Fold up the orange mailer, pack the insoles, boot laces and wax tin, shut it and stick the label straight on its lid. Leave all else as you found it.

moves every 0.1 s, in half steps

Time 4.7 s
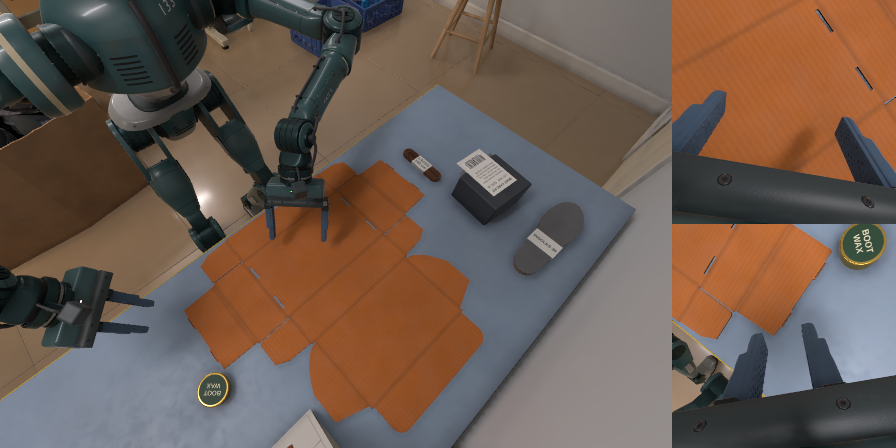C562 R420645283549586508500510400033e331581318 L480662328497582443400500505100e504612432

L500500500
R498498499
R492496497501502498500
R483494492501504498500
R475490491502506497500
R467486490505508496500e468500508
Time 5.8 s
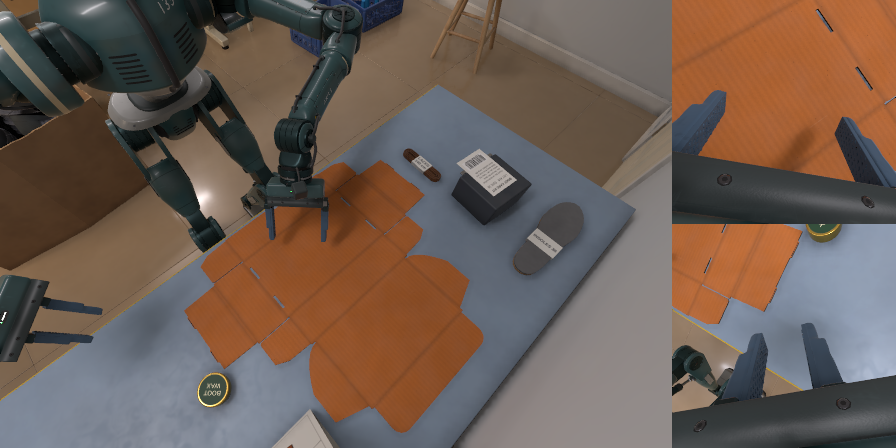C562 R401638278559580507485520403033e315585323 L480662328497582443400500505100e504612432

R430486476506516489500e449524524
R429490471503514490500e451530525
R430496469500514490500e453538525
R435502470500514490500e460540522
R440508474500514490500e464550520
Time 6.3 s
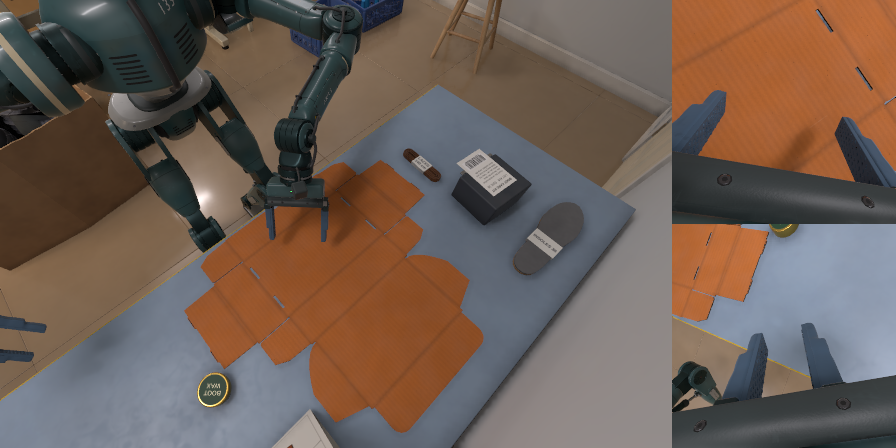C562 R383637270567574500475523406033e302594330 L480662328497582443400500505100e504612432

R449516478501512488500e471558518
R459526484503508487500
R475532491504506485500e489564511 Le498500499
R491534495505502484500e497570508
R508536496504498485500e510572500
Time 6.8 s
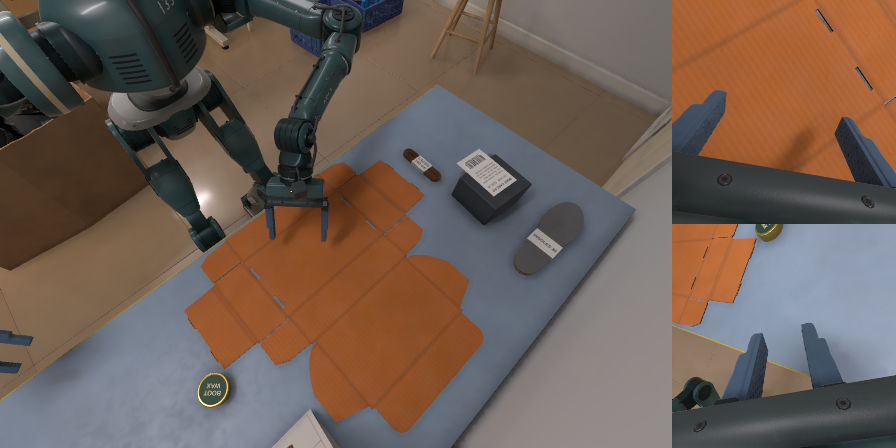C562 R375644267577564498473530409033e297611334 L480662328497582443400500505100e504612432

R521538496503496487500e518566496
R532534492500496490500
R540532488496494492500
R548526487494492495500
R557522488492490497500e545532477
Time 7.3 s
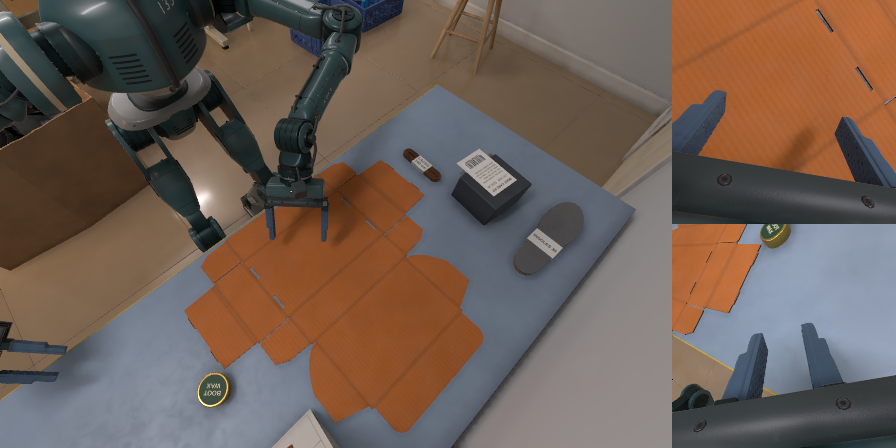C562 R385653264582558502481530406033e305627331 L480662328497582443400500505100e504612432

R566514490490488497500e548520474
R572508492488488499500e551518473
R576502493487486500500e556514473
R579496495486484502500e559506472
R581490499486484502500e559498472
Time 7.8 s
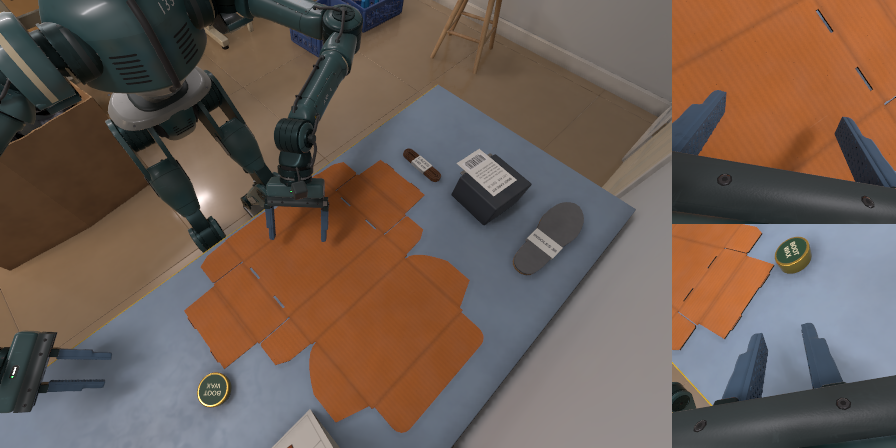C562 R405654263581558507494519402033e320631323 L480662328497582443400500505100e504612432

R584486506485482503500e561494474
R585482515486480505500e565490474
R586480523490478507500e569486475
R584480532491478508500e567484478
R579478535491478508500e565482482
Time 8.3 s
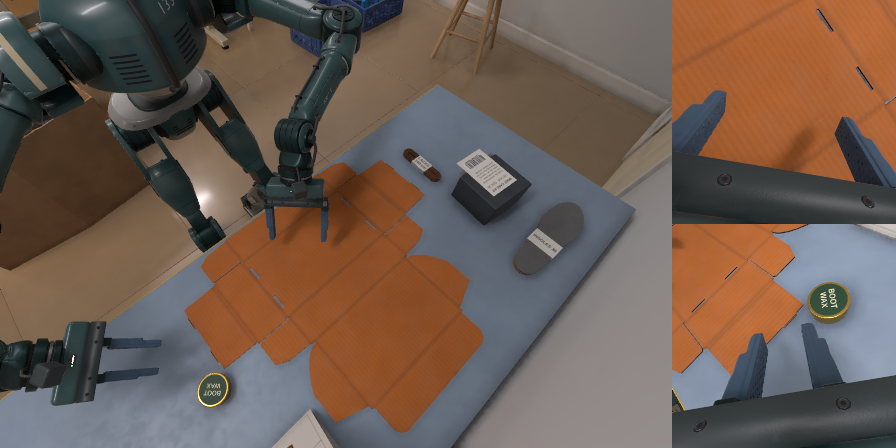C562 R426650267576563515511510401033e337628316 L480662328497582443400500505100e504612432

R572476535491478508500e561478486
R564476534491480508500e557476488
R555476530490482510500e550472491
R545478527491484508500
R536480522492486507500
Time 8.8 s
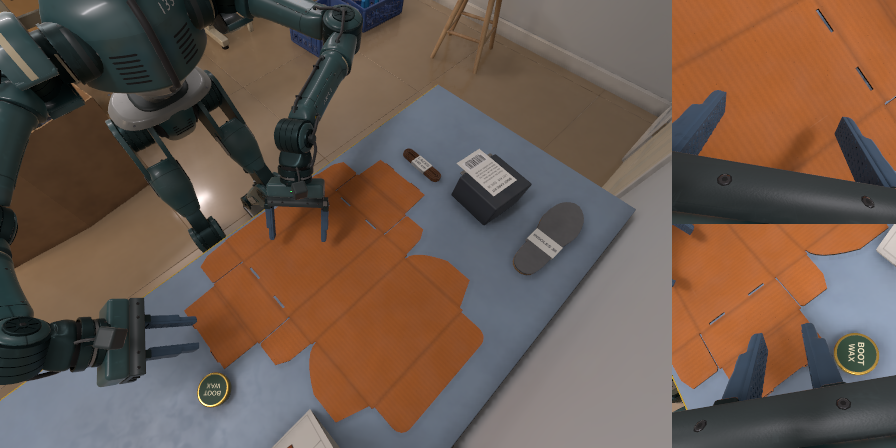C562 R443643276567571523530503405033e352622313 L480662328497582443400500505100e504612432

R529482518492490507500
R523484513494494505500
R515490509496496502500
R506496505499496502500
hold
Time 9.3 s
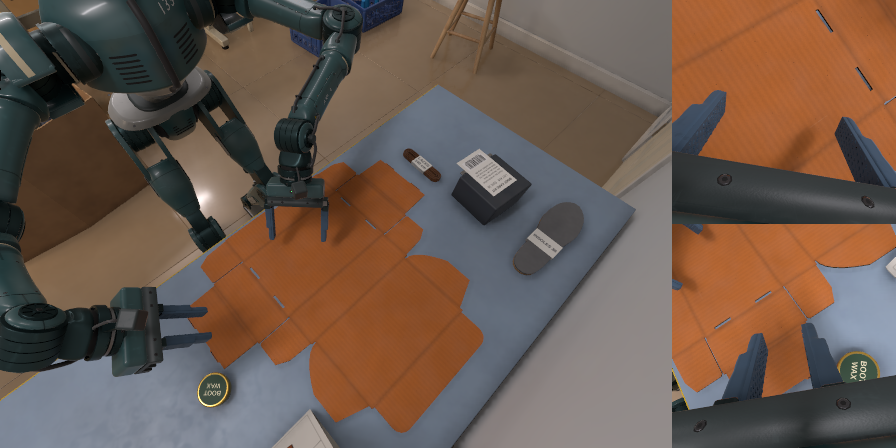C562 R447640279563574523535500406033e358619313 L480662328497582443400500505100e504612432

R500500500500500500500
hold
R500500500
R500504500500500500489 L500506500
R500522500 L500524500
R500540500500500500479e493512502 L498542499
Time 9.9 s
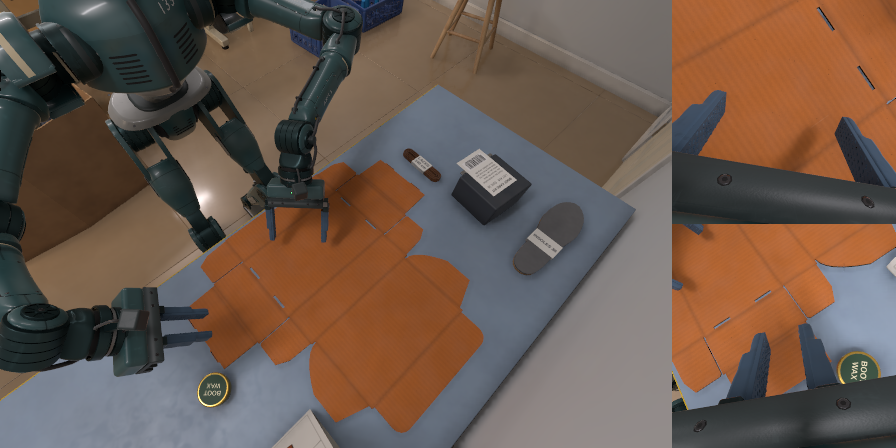C562 R447642279563574523535500406023e358620313 L480664328497582443400500505100e504613432

R500548500e492516504 L498544499
R500548500500502500486e492518504 L498536499
R500548500 L500528500
R500542500 L496522505
R500526500 L481520518
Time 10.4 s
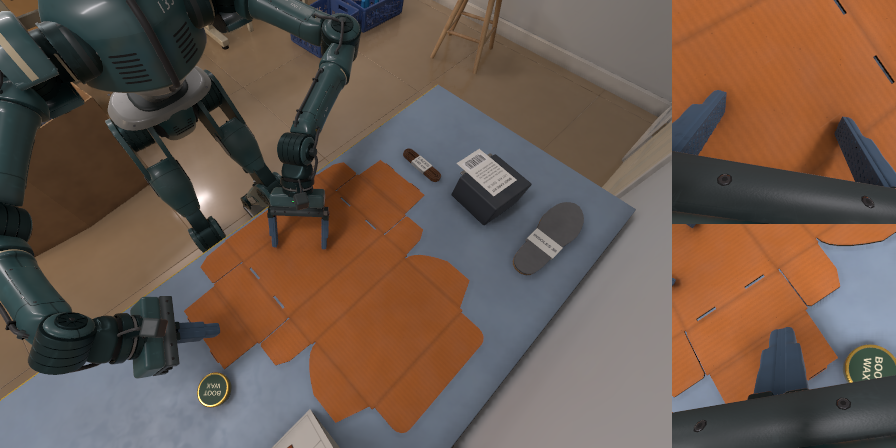C562 R447655279563574523534500406000e356624314 L480671328497581441400500505100e504617432

L464520533
L458520541
L457520543
R501502498 L457520543
L457520543e504504511
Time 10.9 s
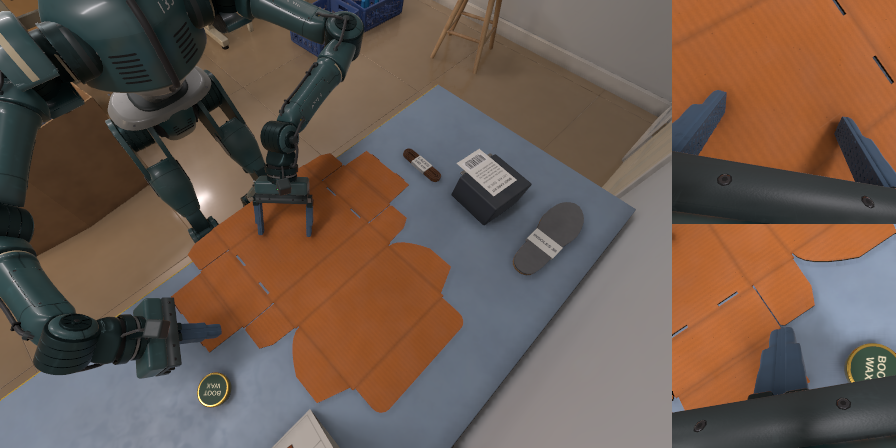C562 R447656279563574523534500406000e356625314 L470671337497581441400500505100e506618436

L456520541e504500508
L456520541
L457520543
L461520541
L474518528
